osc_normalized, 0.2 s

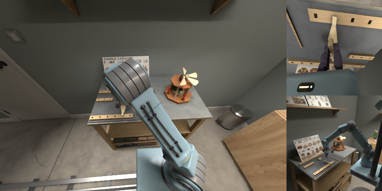R 451 325 113, -6 -2 -100, -33 94 0, 11. Base. Camera 20 181 660, 68 -3 -73, -5 -100 0

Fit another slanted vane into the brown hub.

[0.119, -0.335, 0.090, 0.004, -0.014, 0.247, 1.00, 0.000, 0.000, 0.000]
